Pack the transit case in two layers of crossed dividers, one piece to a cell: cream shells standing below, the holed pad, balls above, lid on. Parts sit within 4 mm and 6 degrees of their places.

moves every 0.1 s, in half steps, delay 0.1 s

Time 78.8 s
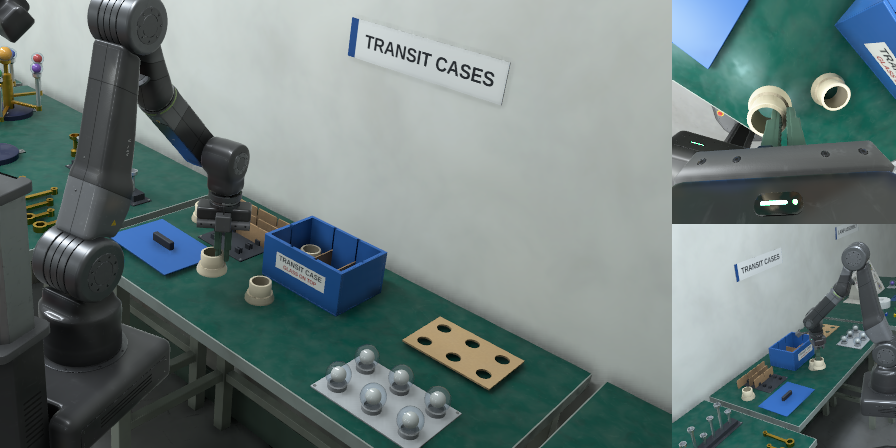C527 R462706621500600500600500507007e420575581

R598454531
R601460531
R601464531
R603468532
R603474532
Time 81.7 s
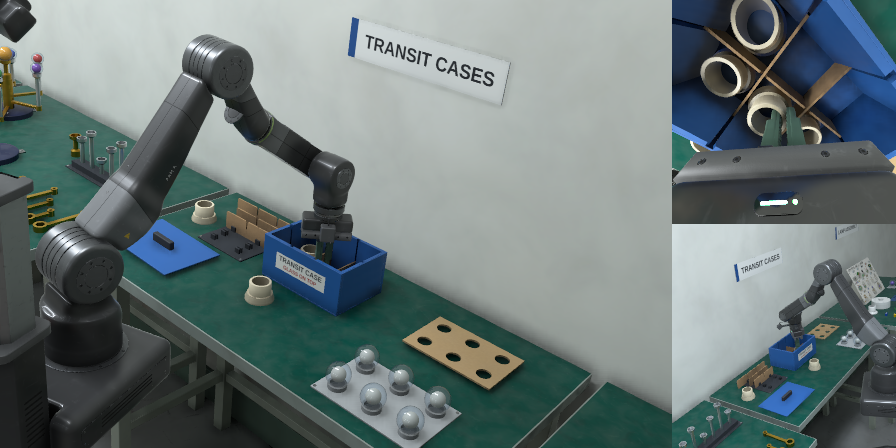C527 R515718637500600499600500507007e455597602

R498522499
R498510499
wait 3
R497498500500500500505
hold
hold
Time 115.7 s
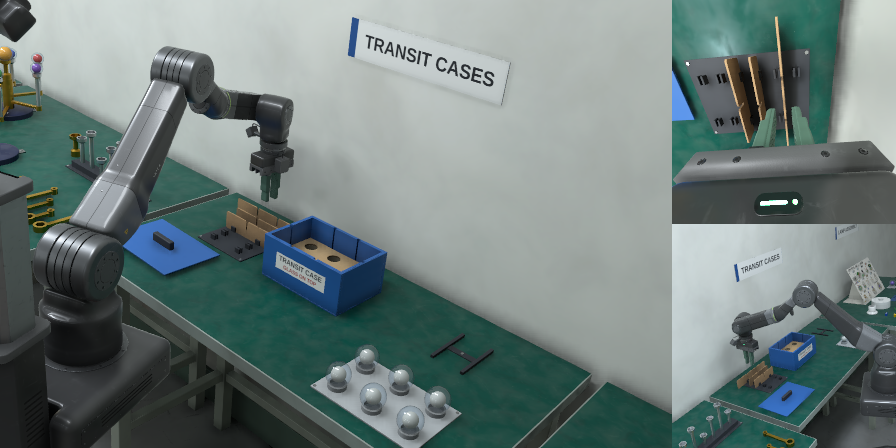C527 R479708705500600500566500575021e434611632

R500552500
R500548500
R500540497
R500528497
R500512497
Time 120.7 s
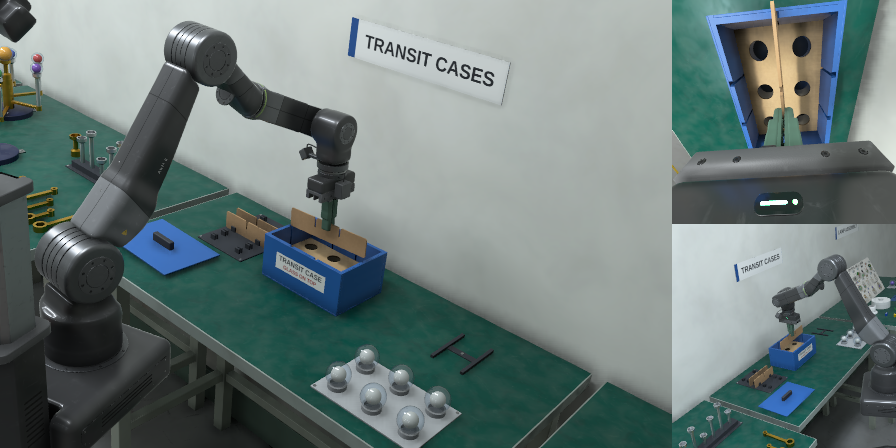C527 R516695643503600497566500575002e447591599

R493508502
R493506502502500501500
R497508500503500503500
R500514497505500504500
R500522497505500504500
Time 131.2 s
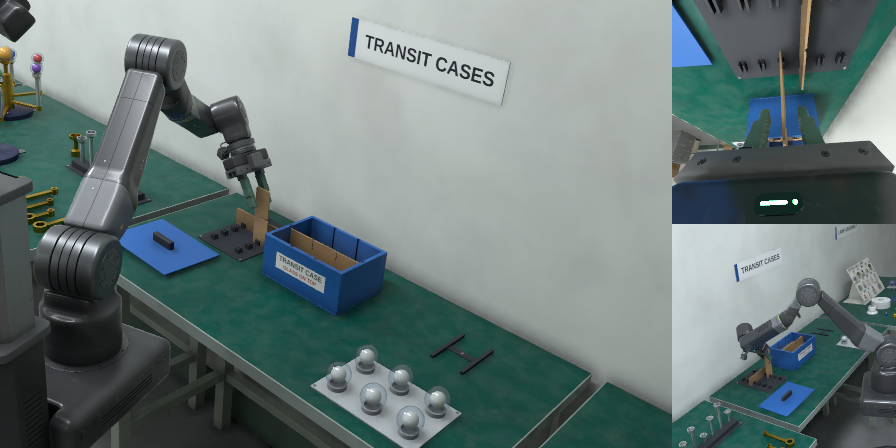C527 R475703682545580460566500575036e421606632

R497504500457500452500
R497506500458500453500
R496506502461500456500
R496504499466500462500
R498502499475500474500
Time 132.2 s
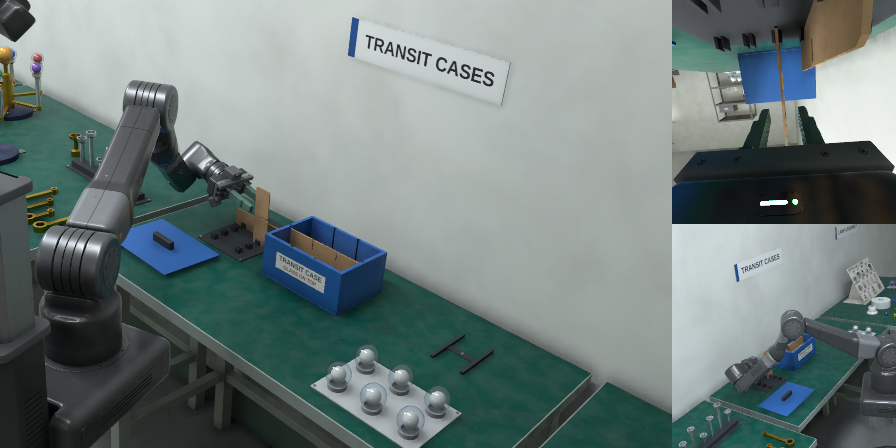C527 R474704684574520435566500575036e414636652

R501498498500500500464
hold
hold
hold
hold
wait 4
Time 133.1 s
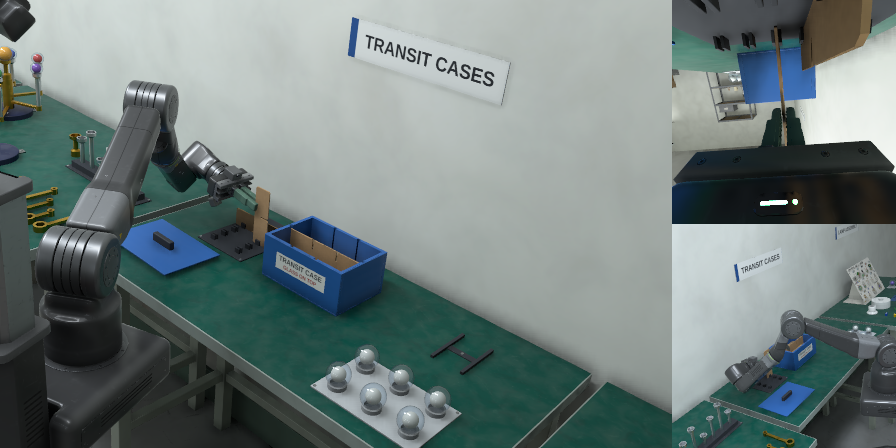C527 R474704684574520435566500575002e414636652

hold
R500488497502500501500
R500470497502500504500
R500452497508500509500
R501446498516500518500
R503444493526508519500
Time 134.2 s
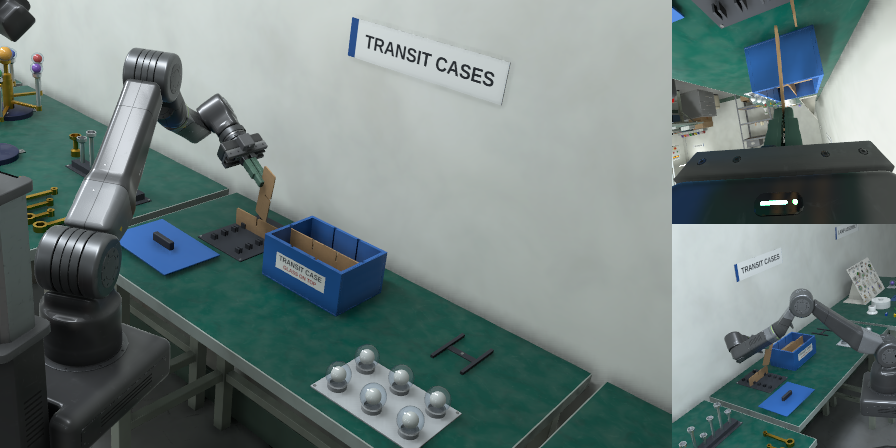C527 R477686678556552436580486559002e419614639

R535480451543540504500
R535482451544540503500
R536486449544540503500
R536488449544540503500
R538492453544540503500
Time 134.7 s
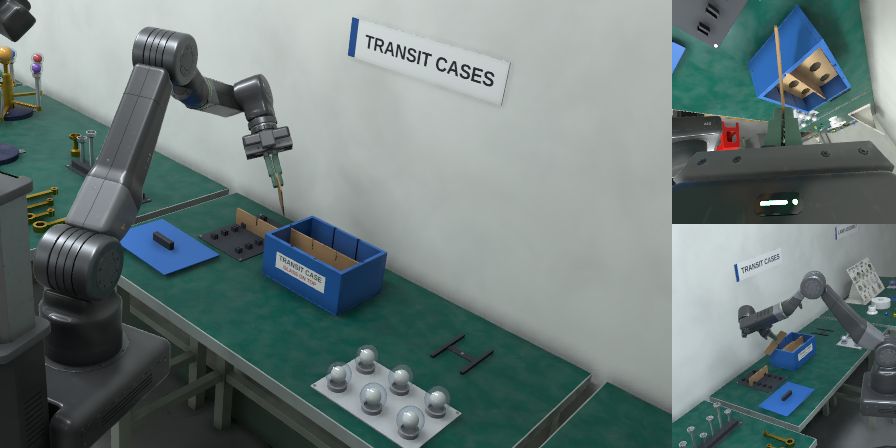C527 R487682665532578446595473517002e428599623

R538494453543540504500
R539496452543538504500
R541500453543538501500
R539508455543540501500
R538516456544540503500
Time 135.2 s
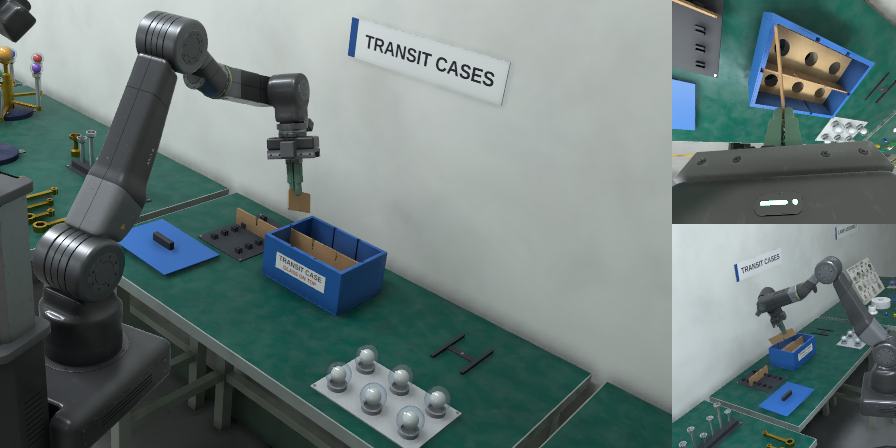C527 R497681653514595474593478471002e434588604

R533524462542538503500
R524532473537534502500
R514534486530526501500
R508526494520518501500
R501516498510510500500
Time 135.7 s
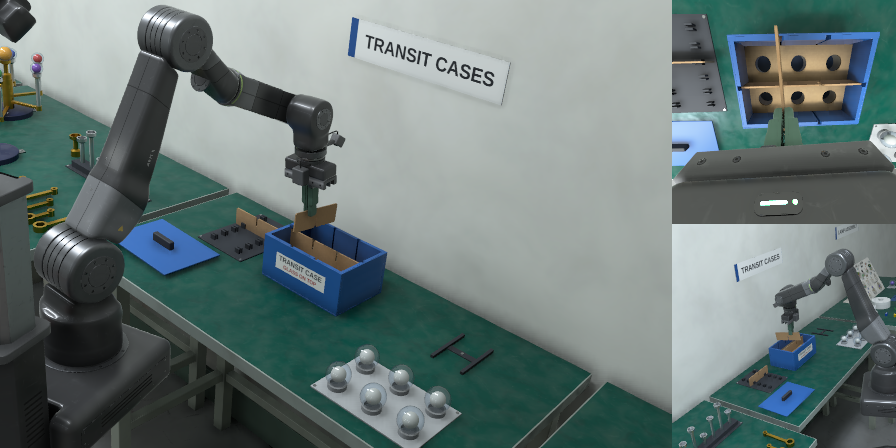C527 R505688645508600505578497438002e437583592

R498506499506504499500
hold
R497498497500500500500
hold
R497502500
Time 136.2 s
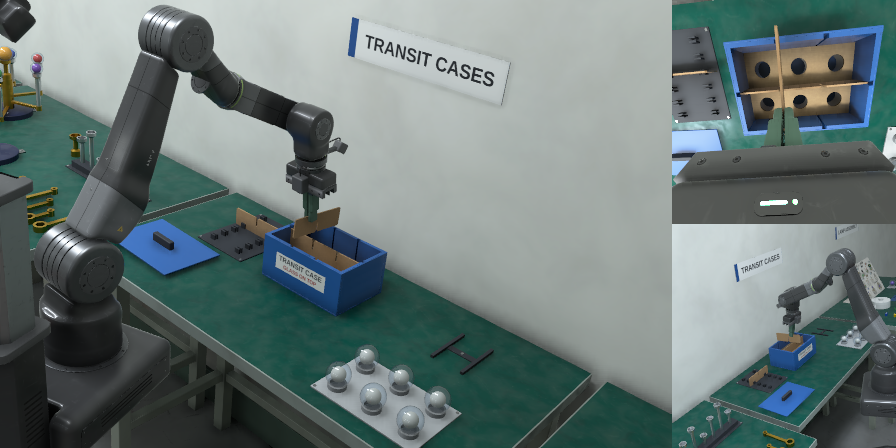C527 R506690645509599510575500434002e438583592

R494510501
R494516501
R496518499
R499514502
R500508503
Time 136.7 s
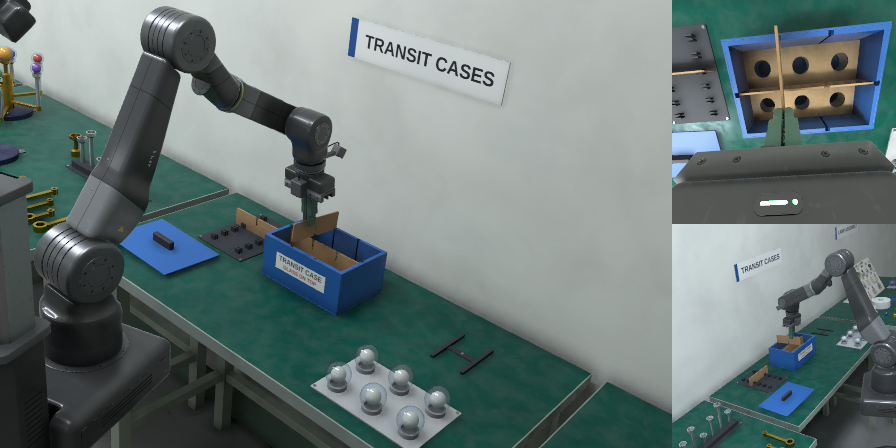C527 R505694645508599510575500434002e439584593

R502506501501500498500
R500508500504500495500
R498512499507500495500
R497520497508500494500
R497528497
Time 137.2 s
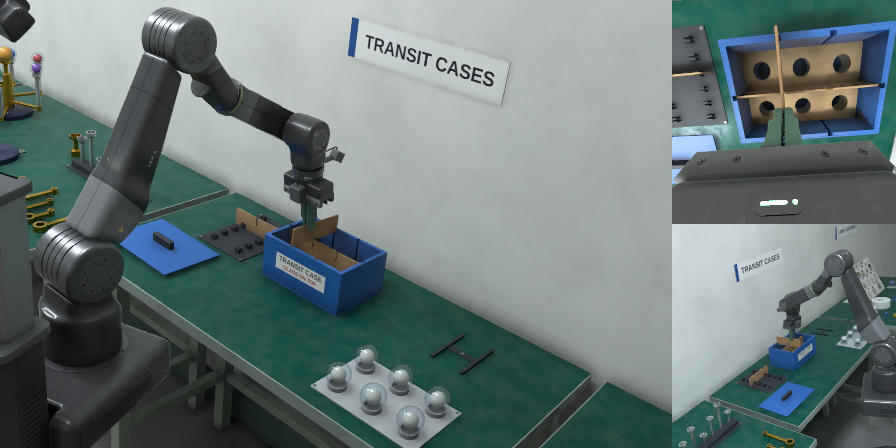C527 R505697645511599512575500434002e439584594

R497534497503500497500
R497536497
R497532497
R498524499
R498518499
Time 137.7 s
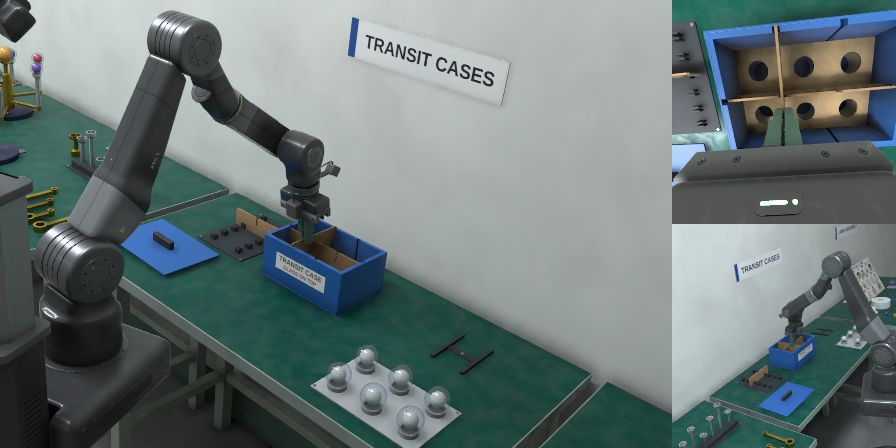C527 R505705645513598515575500434002e441586596

R498510499
R498504499
hold
hold
R498498499500500500512
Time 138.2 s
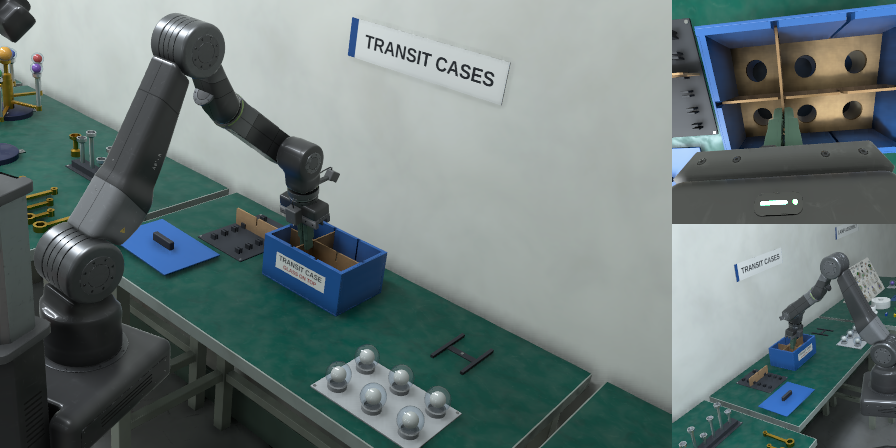C527 R505708645513598515575500434002e442587597

hold
hold
hold
R497484497500498500500
R497458497497496500500
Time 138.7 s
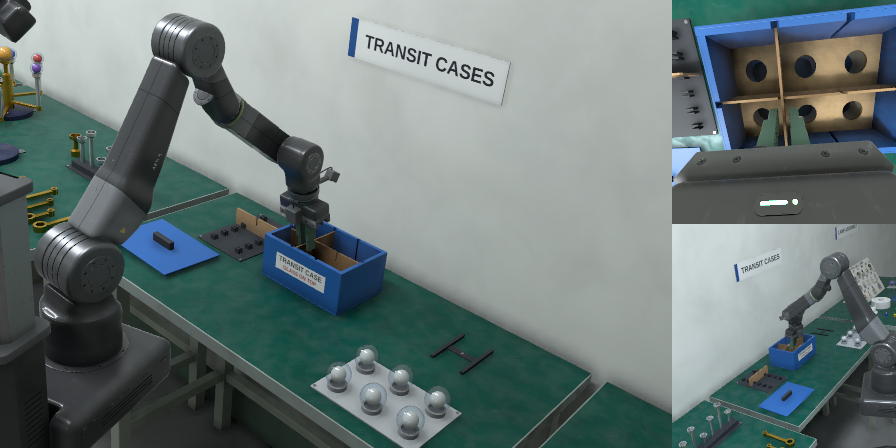C527 R505708645513598515575500434014e442587597

R487446510487486500500
R469452534474470497500
R456468554466460498506
R448486564463456498500
R446500567463456498500
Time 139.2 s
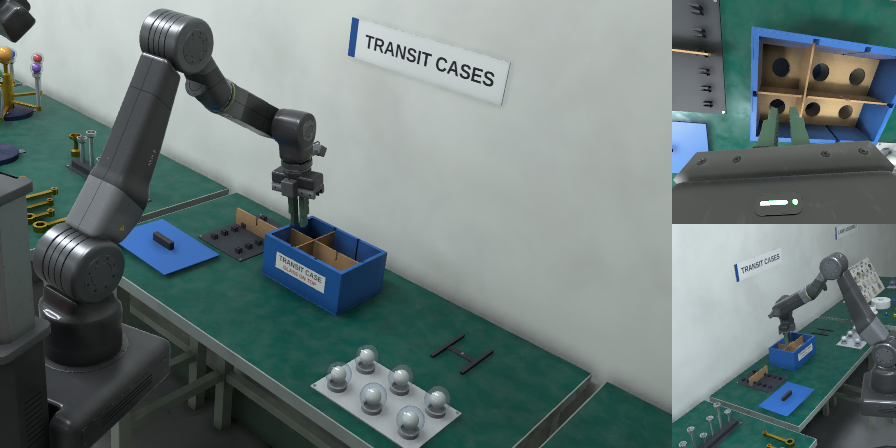C527 R499697653512599498588488455015e437586600

R446508567461456497500
R447514568463454498500
R449516566463454498500
R449516566464456497500
R449518566464456497500
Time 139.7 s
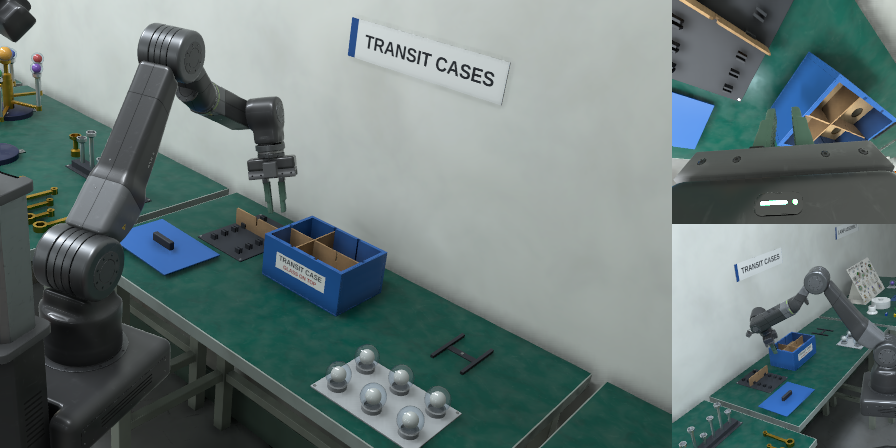C527 R485700672521593471598478501020e431597619

R451520566463456498500
R453520567463456498500
R453522567463456498500
R453522567463454498500
R456522567464456497500
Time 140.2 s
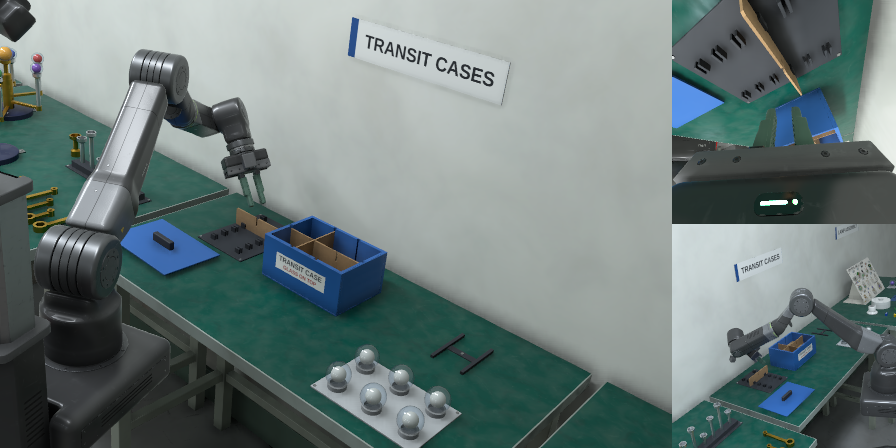C527 R472706690539579453587485547020e421616639

R460520562467460496500
R466518552471466497500
R474512538480474499500
R484508523487484500500
R495502509
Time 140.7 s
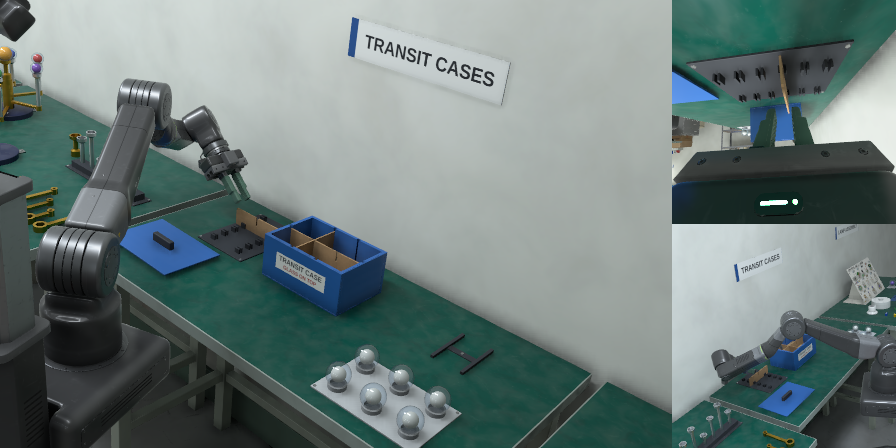C527 R462711705556565449568499574020e411635652

R500500500500498500500
R503498497
hold
R505502494
R515506484
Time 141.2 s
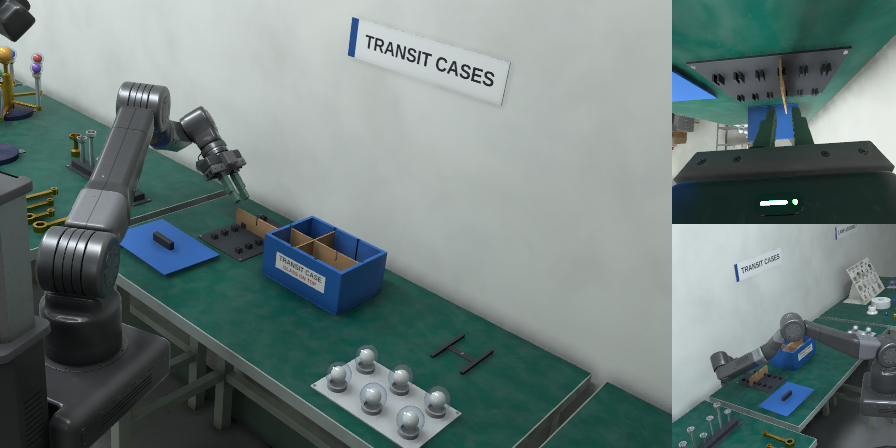C527 R462711705557564449566500575020e410637653

R517518483
R510534490
R503542497
R500536497
R500522497500498500480
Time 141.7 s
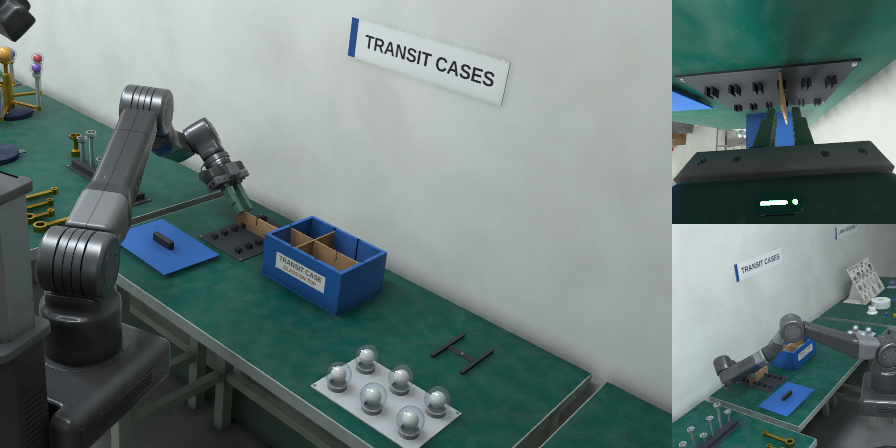C527 R464719703557564449566500575020e412639654

R500508497
hold
R501498498
hold
hold
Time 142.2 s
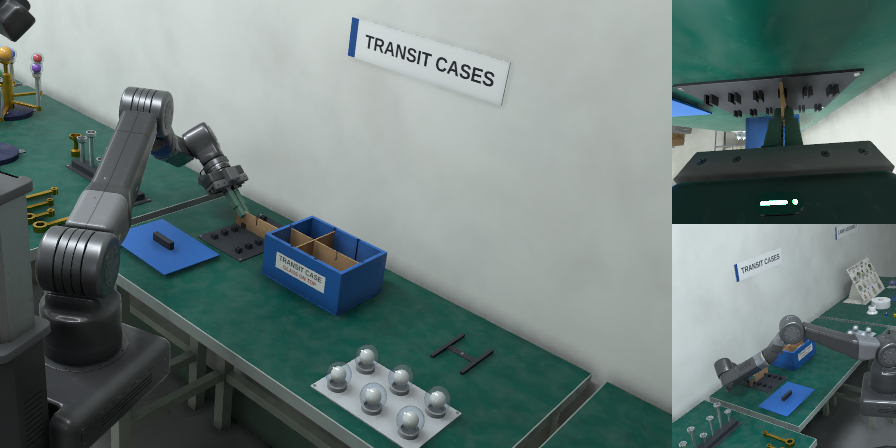C527 R464721703558564450566500575003e412640654

R500490497505500507500
R500474497513500516500
R503458497523502526500
R505448494532502534500
R509446489537500540500
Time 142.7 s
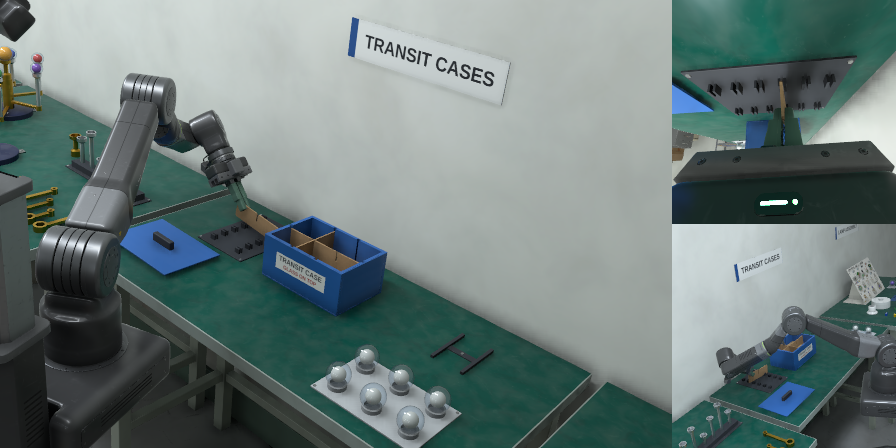C527 R465715703548577457566500575002e413632650

R513448487537500543500
R517452485537500543500
R520458482537500540500
R523462478536500542500
R526468475537500543500
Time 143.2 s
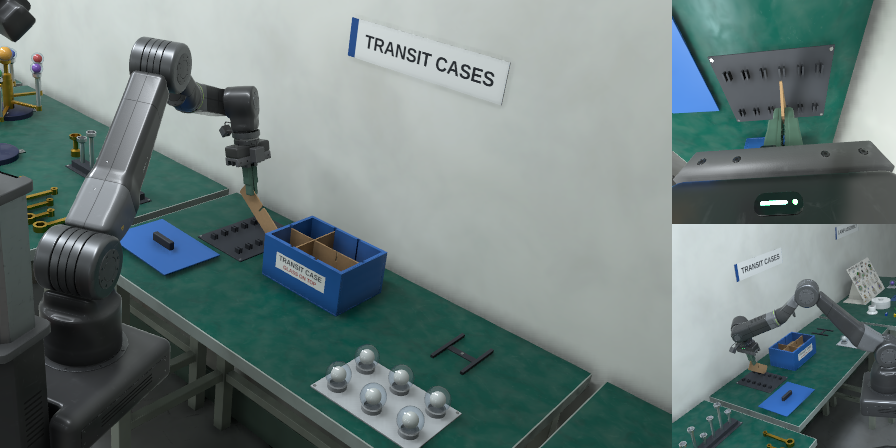C527 R469703699514598488566500575002e423608633

R530474473537500543500
R530478470536500542500
R532486470536500542500
R534492468537500543500
R532498470535500539500
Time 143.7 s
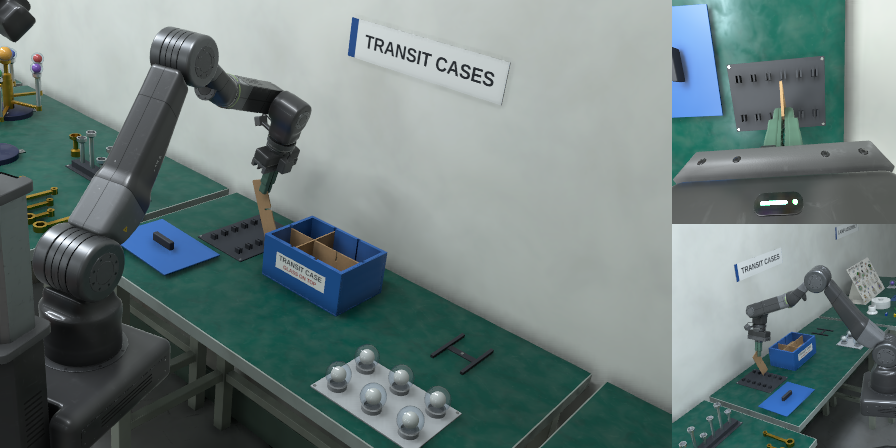C527 R477698692475594522566500575002e437598617

R528504471531500535500
R520508478524500527500
R515508484518500520500
R508504491510500510534
hold
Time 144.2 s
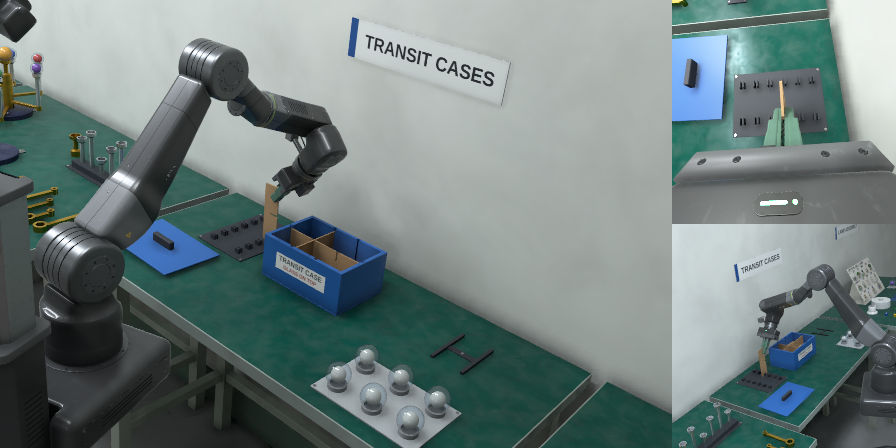C527 R484699686452577542566500575002e452601611

R498500499500500500500
hold
hold
hold
hold
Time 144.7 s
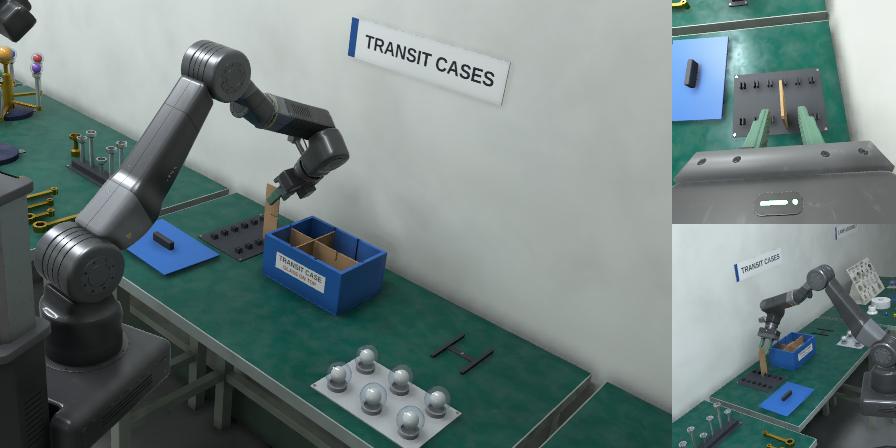C527 R484699686452577542566500575036e453601611

hold
R497500500495500493500
R497500500484500482500
R493502502473500470500
R490504502465500461500
R492504501460500454500
R493504502458500450500
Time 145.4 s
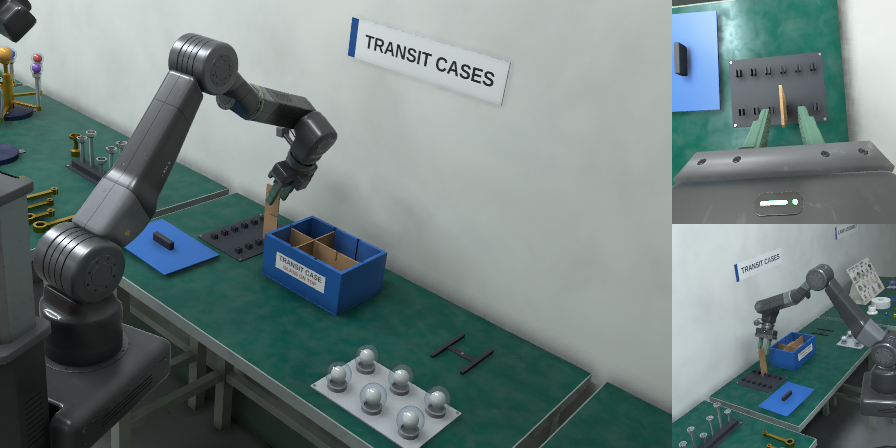C527 R483700687468591527566501575036e445599614

R495504503456500449500
R495504503456500449500
R495504503458500450500
R495504503458500450500
R493506502458500450500
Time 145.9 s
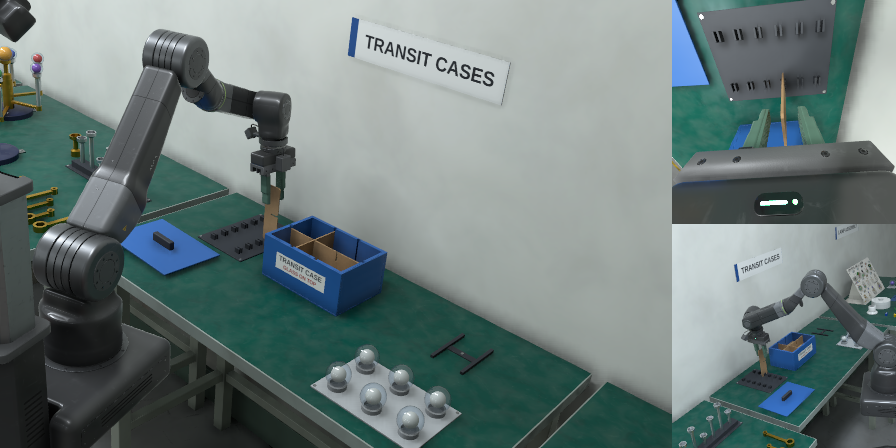C527 R482701688512599489566500575036e431602624

R493506502458500450500
R496504502457500452500
R497504500455500451500
R497506500455500451500
R496506502457500452500
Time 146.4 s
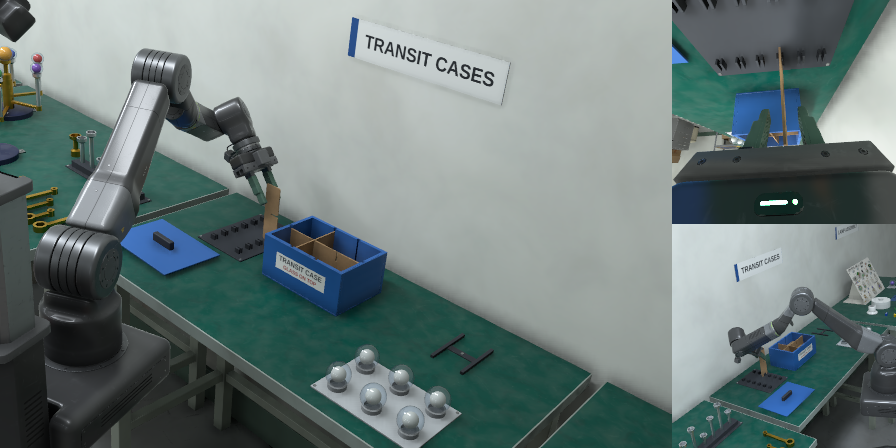C527 R481703689552572454566500575036e422617640

R496506502460500454500
R496504499464500458500
R497502497471500466500
R500502497479500478500
R501502496489500488500
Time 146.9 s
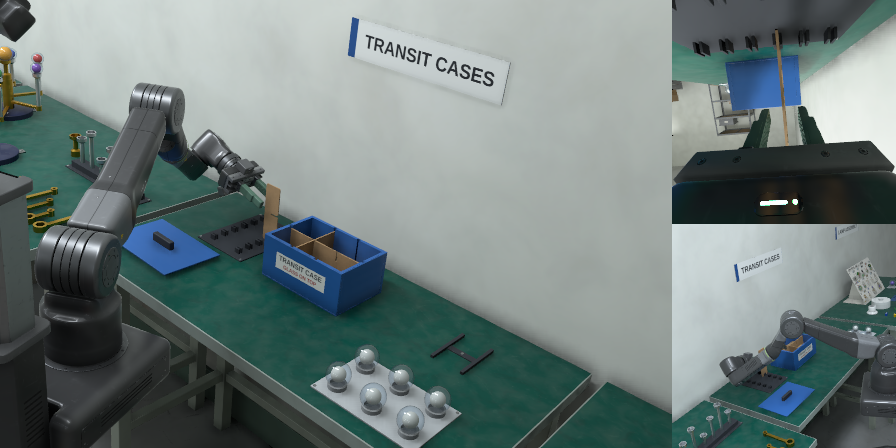C527 R479704690572528437566499575036e418638653

hold
R500498497498500499500
R501498498
R501500498
R501500498500500500464
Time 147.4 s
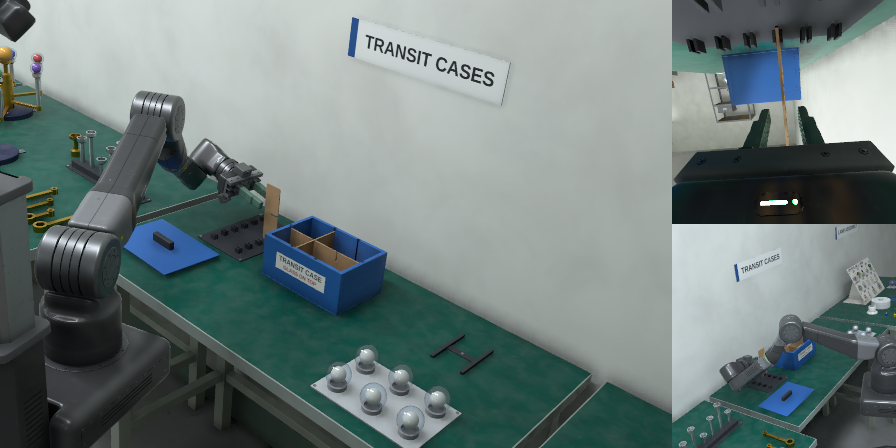C527 R479704690574521436566500575036e418642654

R500498497
hold
hold
hold
hold
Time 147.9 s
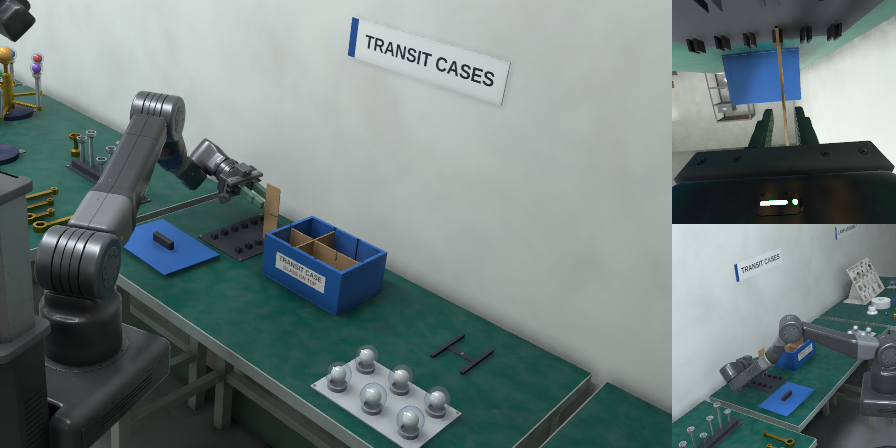C527 R479704690574520436566500575017e418642654

hold
hold
R501488498502500501500
R501470498502500504500
R500454497508500509500
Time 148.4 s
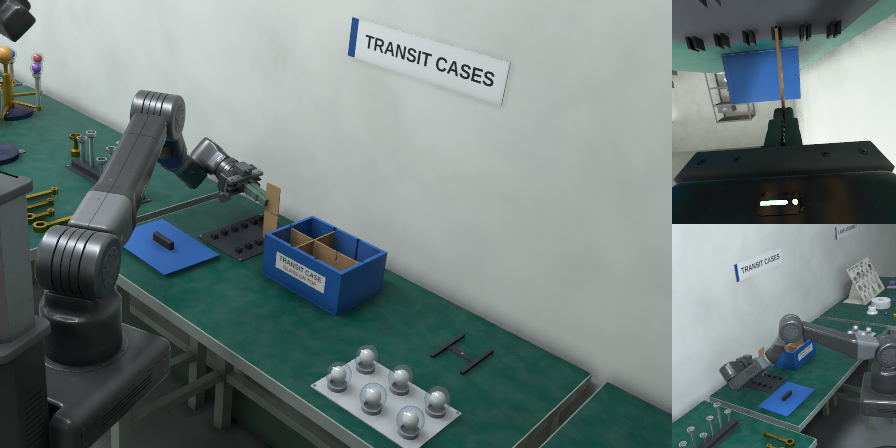C527 R479703690574521436566500575002e418642654

R500446497515500517500
R501438496523506519500
R502430491533518514500
R508428478539530509500
R517432463542536506500
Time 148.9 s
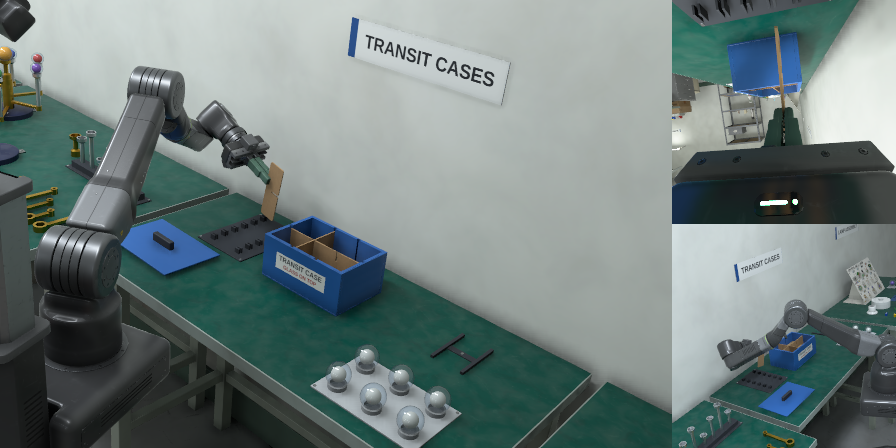C527 R480687689564543437572493569002e418626647

R530444447543540504500
R539460436544540503500
R544478430543540501500
R545490429542540503500
R547498427543538504500
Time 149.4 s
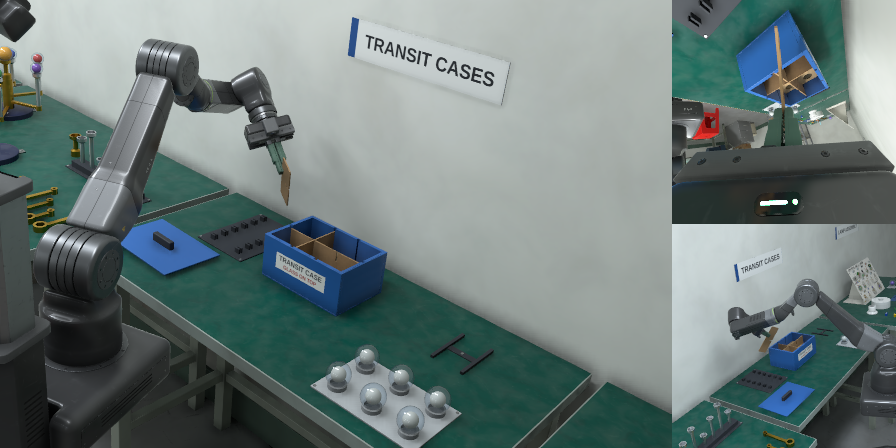C527 R489676674540570441591475532002e427608632

R547504427544538503500
R547508430544538503500
R547514433543540504500
R547518433543540504500
R547520433543538501500
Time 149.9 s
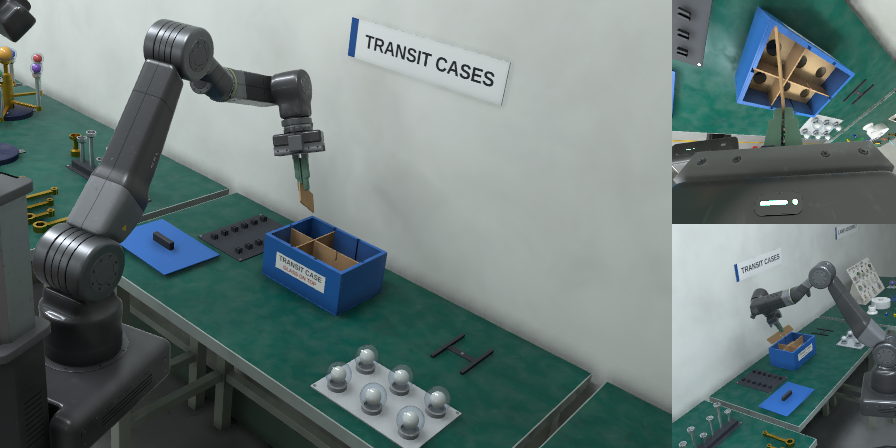C527 R502679655519591463596475486002e435594613

R547522435543538501500
R547524435542540503500
R546526440542538503500
R543526444540534502500
R534524455533528501500
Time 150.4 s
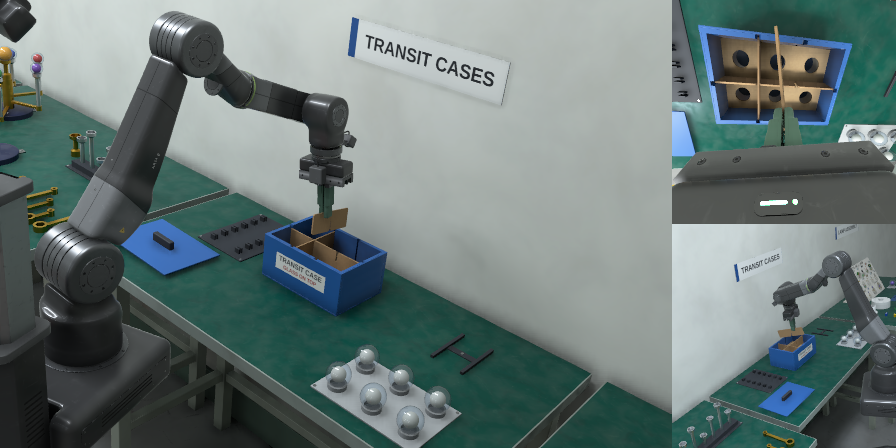C527 R515686639509600496584490446002e442586595

R522522469523522500500
R511516483513514500500
R503506493506506499500
R498500499
hold
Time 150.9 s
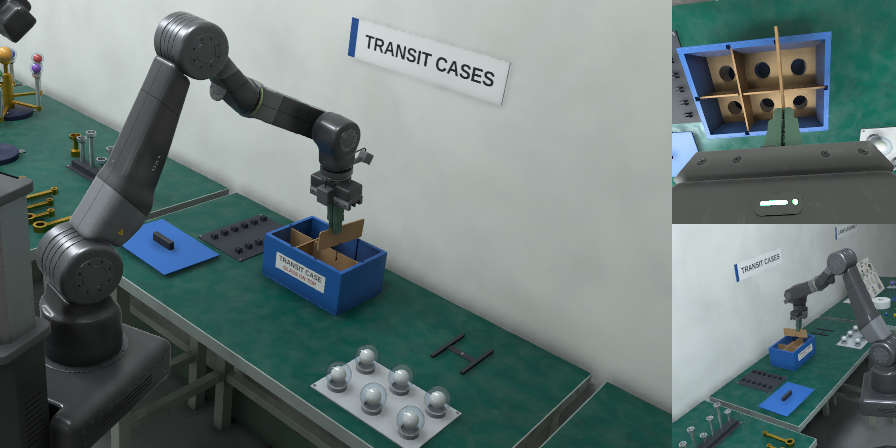C527 R520691633509599510575500434002e445585588

hold
hold
hold
R496498499
R494498498
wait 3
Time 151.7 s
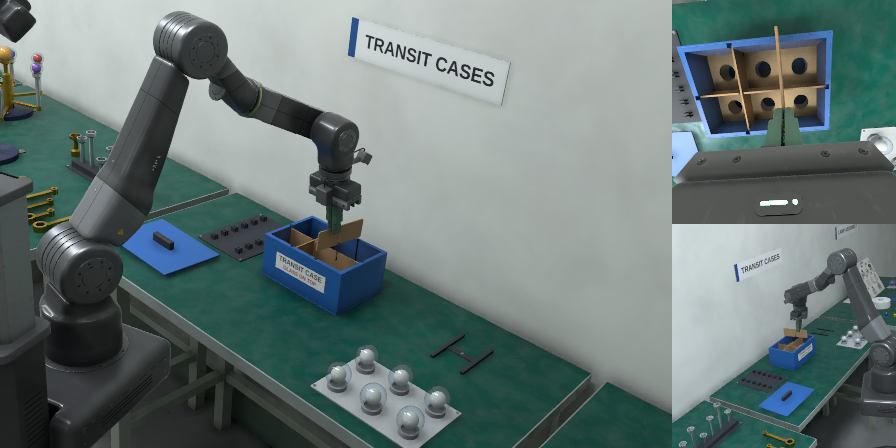C527 R519691633509599510575500434002e444585588

R497506500
R497512500
R497516500
R497514500
R499512502
R500508503
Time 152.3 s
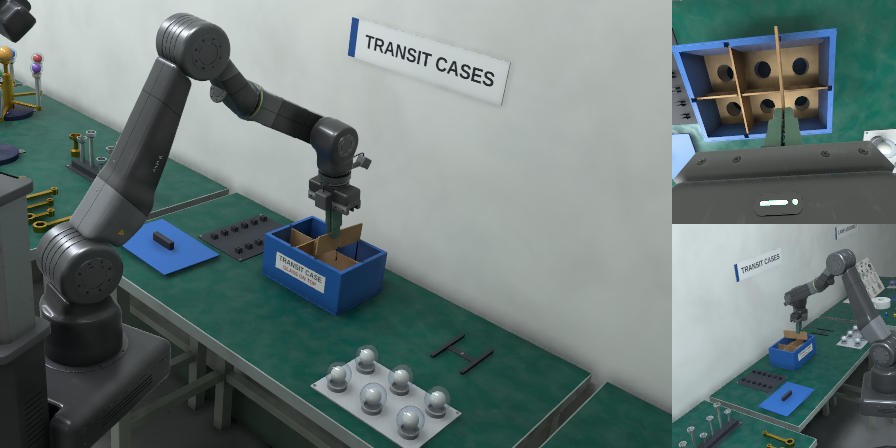C527 R519694633509599510575500434002e446585589

R500506500504500498500
R498508499507500495500
R497516497507500495500
R497522497507500495500
R497532497
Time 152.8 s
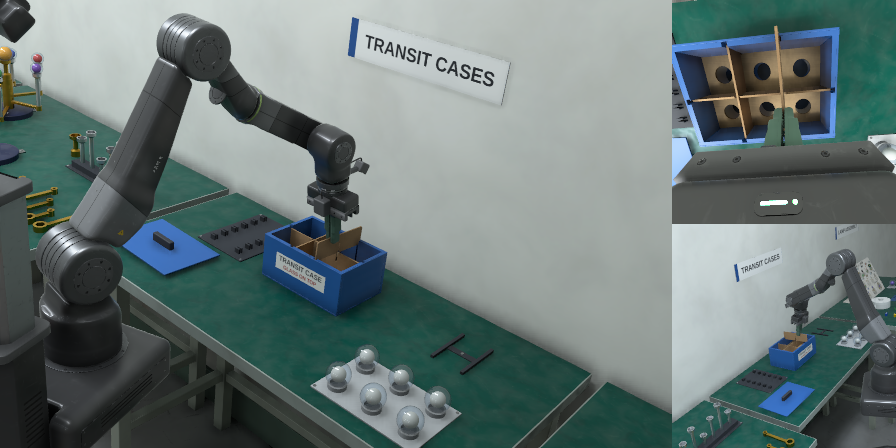C527 R519697633511598513575500434002e446586589

R497536497503500497500
R498534499
R498528499
R497522497
R496514499
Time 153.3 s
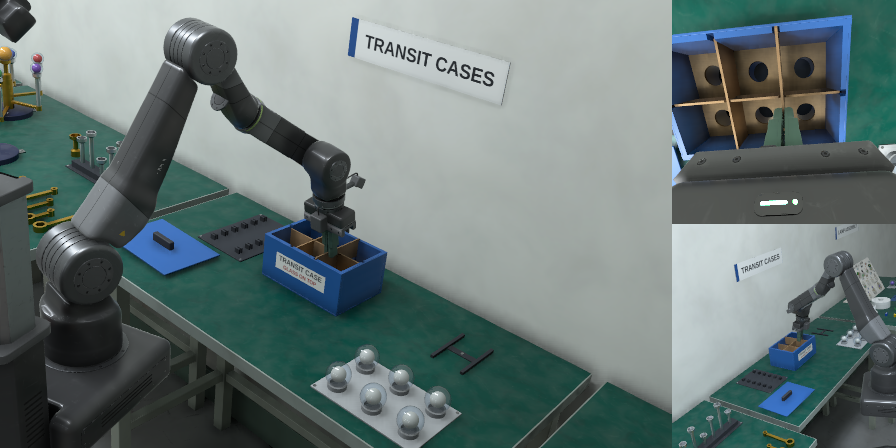C527 R519706633513598516575500434002e449588592

R497506500
hold
hold
R498500499500500500512
hold
hold
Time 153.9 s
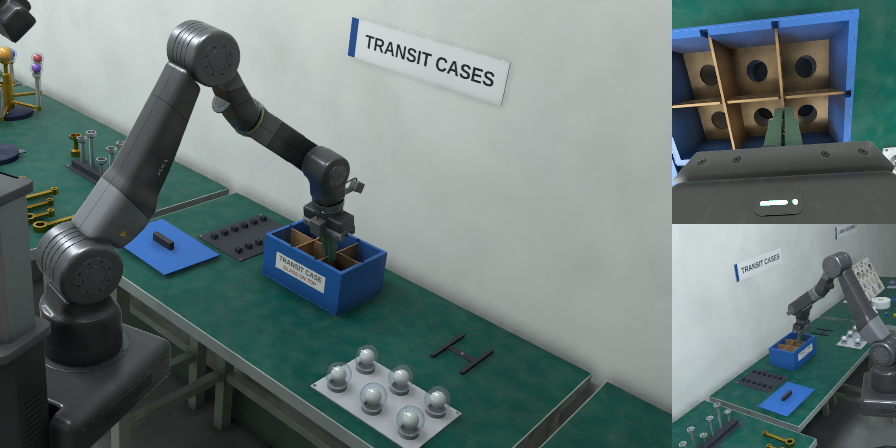C527 R519708633513598516575500434002e450589592

hold
R497492497
R498470496500498500500
R501450486497494500500
R511452452493484502500
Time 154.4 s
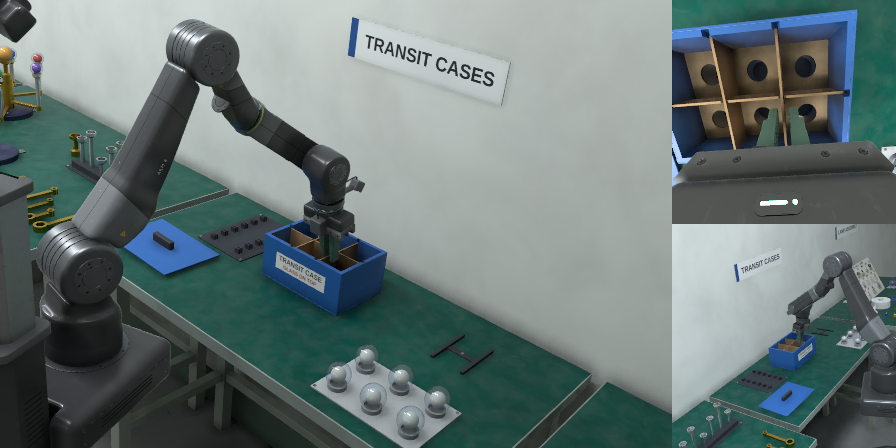C527 R519706633513598515576500435014e449588592

R521470417489474504540
R528488399489468504540
R529498395487466503540
R529504392486468504540
R529510392486468504540
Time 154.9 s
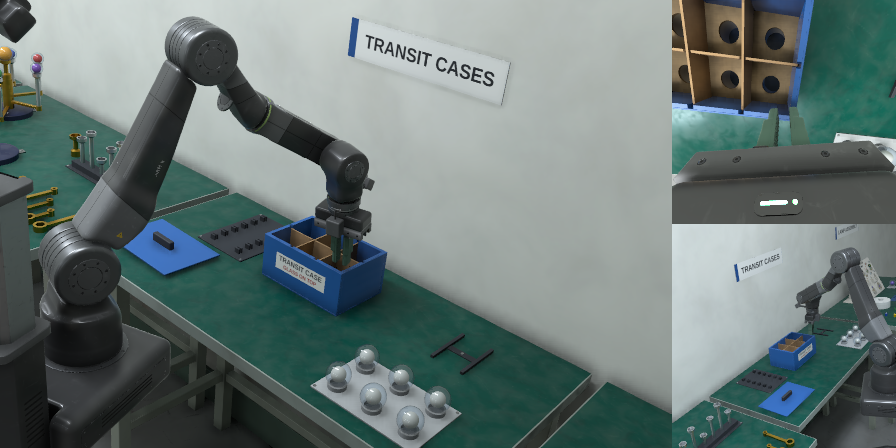C527 R525699612507599509589498454014e451585582

R527512393486468504536
R527514393486466504500
R527518393485466503500
R528520396486468504500
R525520402487470503500
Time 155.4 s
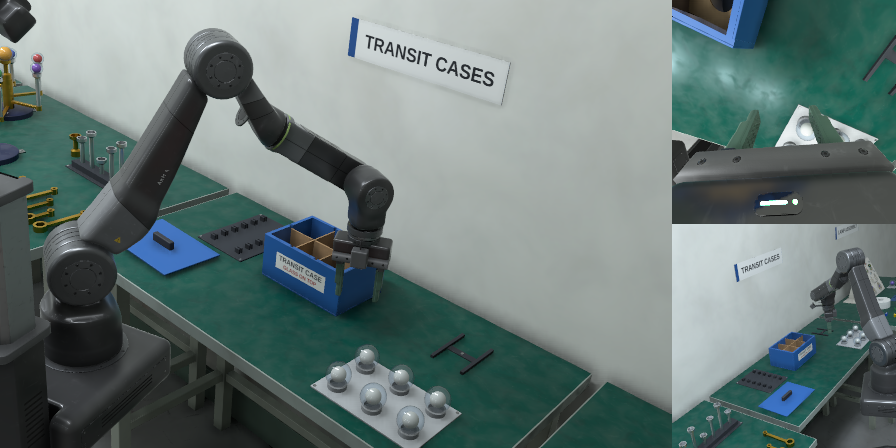C527 R533703583502600498599498483065e459588574

R524522411487472503500
R517522434490478502500
R511520458493486502500
R504512480496492499500
hold
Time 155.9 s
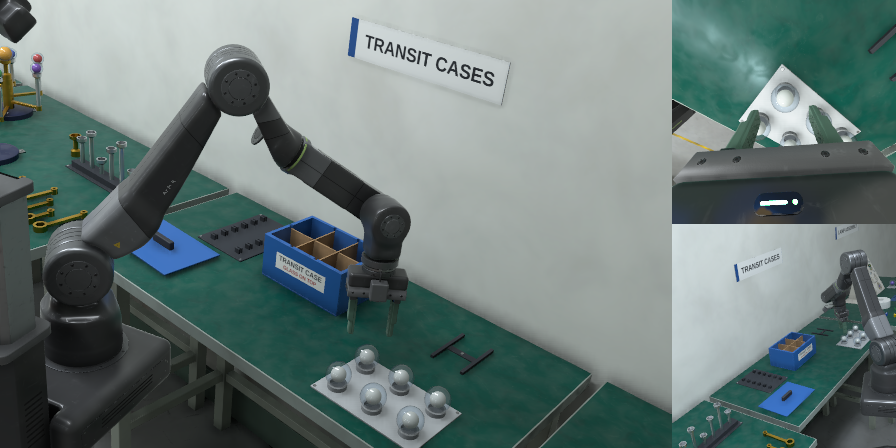C527 R539709563500599490600501506065e467592569

hold
hold
R499518502
R499536504500502500500
R499544504
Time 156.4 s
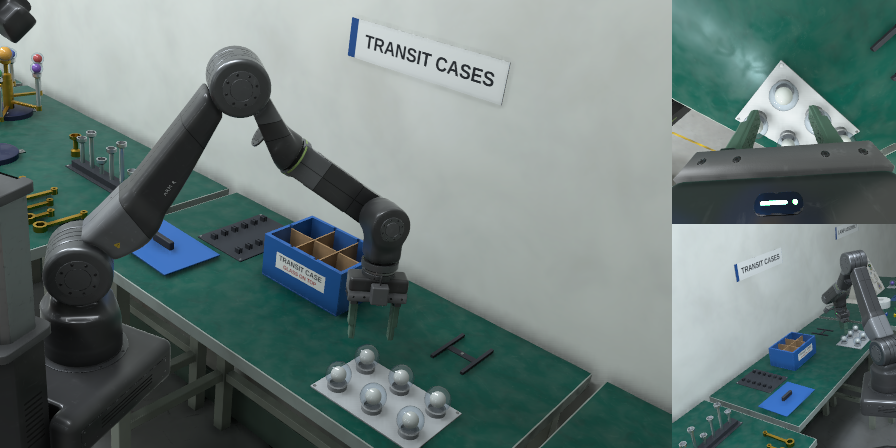C527 R539711563501599489600500507065e468593569

R499540502
R497534500
R497526500
hold
hold
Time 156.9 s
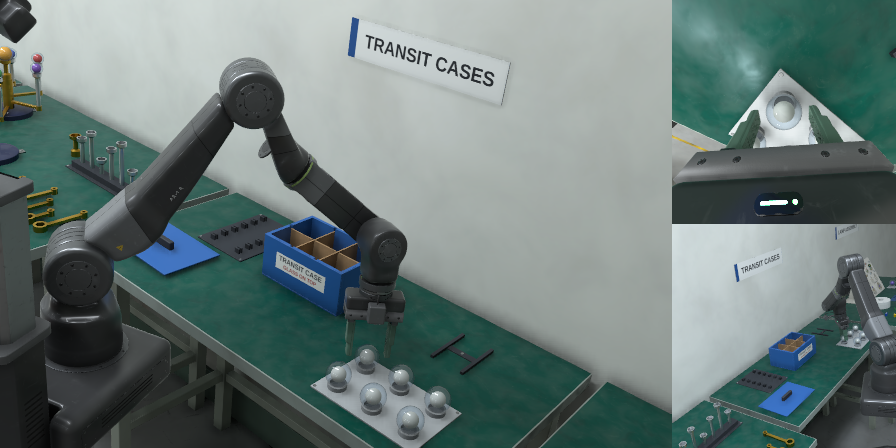C527 R539722563500599489600500506065e474598570

R498498499
R498500499500500500480
hold
hold
hold
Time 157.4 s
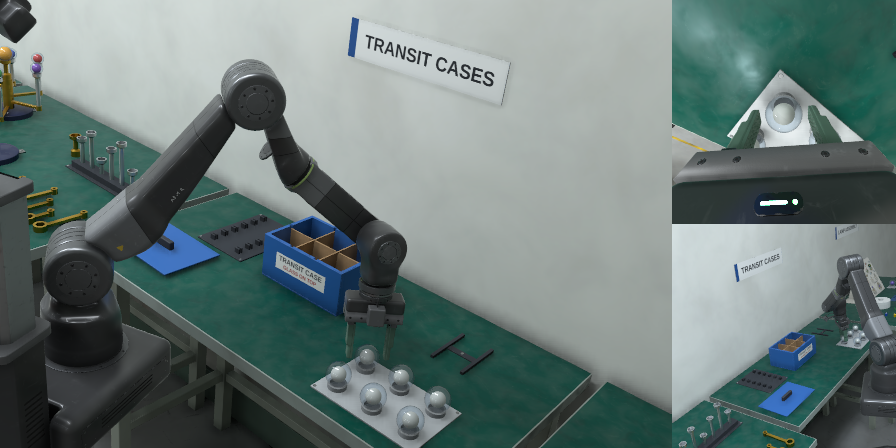C527 R539722563500599489600500506052e474598570

hold
hold
R497484503500500500494
R497460507
R491440526
R486434553
